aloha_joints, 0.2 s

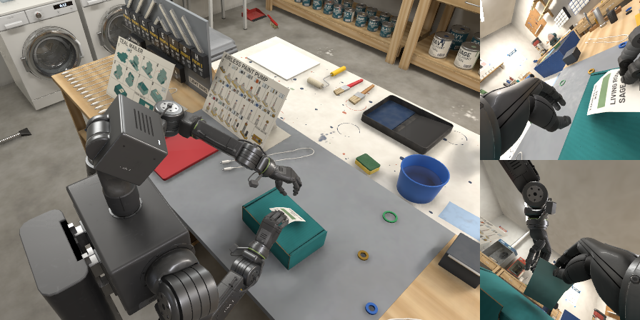R joints -16 -3 -18 111 -21 14 13, 474 -21 153, 91 31 -29, 27 11 96, 0, tips 12 37 104, 17 46 105, 3 45 105, -10 42 102, -23 43 92. L joints 80 38 -97 101 43 -34 47, 573 36 147, 20 -17 -96, -74 62 -26, 20, tips 12 -23 105, 18 -55 105, 3 -55 105, -11 -56 102, -23 -58 92. Torso joints 789. Base. Camera -38 -542 1089, 42 59 -69, 81 -58 0
[1.389, 0.668, -1.698, 1.762, 0.755, -0.590, 0.818, 0.25, 0.012, -0.023, 0.105, 0.018, -0.055, 0.105, 0.003, -0.055, 0.105, -0.011, -0.056, 0.102, -0.023, -0.058, 0.092, -0.283, -0.061, -0.321, 1.939, -0.371, 0.246, 0.225, 0.00, 0.012, 0.037, 0.104, 0.017, 0.046, 0.105, 0.003, 0.045, 0.105, -0.010, 0.042, 0.102, -0.023, 0.043, 0.092, 0.789, 0.000, 0.000, 0.000]

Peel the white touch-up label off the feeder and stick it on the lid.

[1.423, 0.510, -1.738, 1.653, 0.870, -0.693, 0.795, 0.25, 0.012, -0.023, 0.105, 0.018, -0.055, 0.105, 0.003, -0.056, 0.106, -0.011, -0.057, 0.102, -0.023, -0.058, 0.092, -0.296, -0.081, -0.315, 1.885, -0.215, 0.204, 0.155, 0.00, 0.013, 0.048, 0.099, 0.016, 0.036, 0.101, 0.004, 0.040, 0.102, -0.010, 0.042, 0.102, -0.023, 0.042, 0.092, 0.789, 0.000, 0.000, 0.000]
